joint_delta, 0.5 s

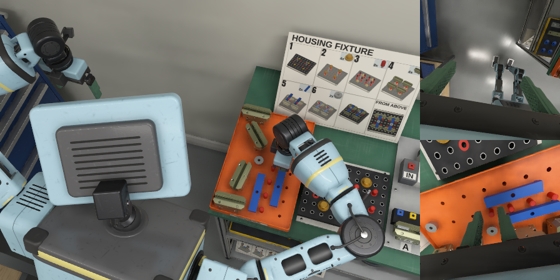R joints 128 56 -93 108 96 -93 -35, 486 -288 108, 0 0 -100, -100 4 0, 26. L joints 8 135 51 99 135 -101 41, 414 293 361, 0 0 -100, 0 -100 0, 110. Torso joints 383. Base. Camera -37 -343 1294, 40 22 -89, 35 -93 -8

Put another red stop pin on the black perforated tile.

R446456489500456549542500 B500500500
